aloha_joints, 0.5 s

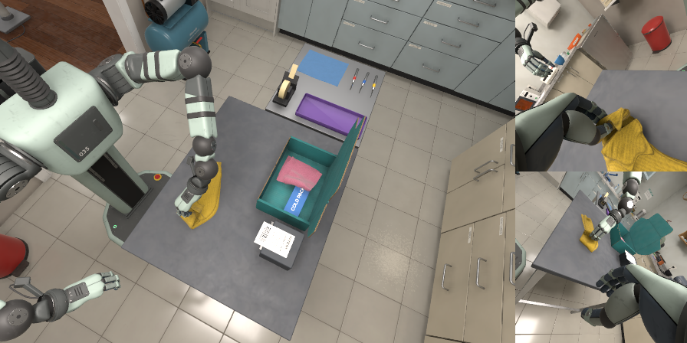R joints 155 72 32 112 52 -34 -108, 422 -300 155, 0 1 -100, 42 91 1, 40, tips 13 13 104, 17 66 105, 3 65 105, -10 66 102. L joints 118 19 42 99 7 -32 -99, 442 9 56, -1 -4 -100, 24 97 -4, 1, tips 14 -36 103, 18 -49 105, 4 -49 105, -11 -45 103. Torso joints 714. Base. Camera 758 -142 929, -18 41 -89, 86 50 5
[2.052, 0.337, 0.730, 1.736, 0.122, -0.567, -1.723, 0.01, 0.014, -0.036, 0.103, 0.018, -0.049, 0.105, 0.004, -0.049, 0.105, -0.011, -0.045, 0.103, 2.699, 1.259, 0.565, 1.952, 0.908, -0.596, -1.880, 0.49, 0.013, 0.013, 0.104, 0.017, 0.066, 0.105, 0.003, 0.065, 0.105, -0.010, 0.066, 0.102, 0.714, 0.000, 0.000, 0.000]

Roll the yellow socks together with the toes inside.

[2.050, 0.340, 0.727, 1.735, 0.121, -0.568, -1.727, 0.00, 0.014, -0.048, 0.098, 0.017, -0.039, 0.101, 0.004, -0.046, 0.103, -0.011, -0.044, 0.103, 2.699, 1.259, 0.565, 1.952, 0.908, -0.596, -1.880, 0.50, 0.013, 0.013, 0.104, 0.017, 0.066, 0.105, 0.003, 0.065, 0.105, -0.010, 0.066, 0.102, 0.714, 0.000, 0.000, 0.000]
